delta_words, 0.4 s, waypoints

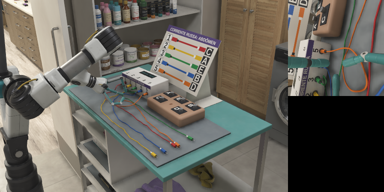R -116 770 1566, 81 53 26, -55 83 0, 29, tips 0 -21 168, 18 11 167, -18 11 168. Base. Camera 832, -2 44 90, 100 4 0

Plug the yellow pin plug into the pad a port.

R right 40 down 9 near 162 tipaway 2 cw 23 tipleft 12t500499501i500500500m500500500
